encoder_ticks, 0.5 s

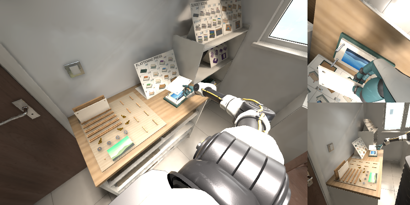R joints -9 67 71 93 -27 150, 449 -692 132, 100 -8 -5, -5 -1 -100, 0, tips 16 39 123, 25 52 125, 7 53 125, -10 43 56, -22 42 51. Torso joints 424. Base. Head -40 46. Camera 53 -59 707, 53 -44 -72, -64 -77 0
1948,2812,2856,3111,1746,3756,0,16,39,123,25,52,125,7,53,125,-10,43,56,-22,42,51,424,0,0,2048,1593,2572

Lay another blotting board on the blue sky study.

1950,2757,2810,3109,1811,3740,0,19,67,110,20,39,119,5,39,117,-11,42,57,-22,42,51,424,0,0,2048,1593,2572
